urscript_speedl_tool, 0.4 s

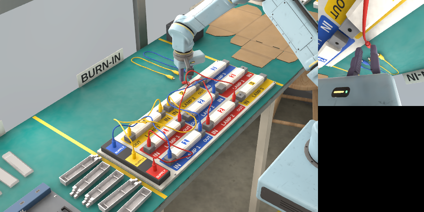R 52 911 1353, -1 100 2, -91 0 -41, 21. Base. Camera 1750, -2 61 79, 100 4 0

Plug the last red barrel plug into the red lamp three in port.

speedl(in_tool([-0.003, 0.001, 0.039, 0.01, 0.03, 0.10]), a=5)
rq_move(182)
set_base([0.000, 0.000, 0.000])
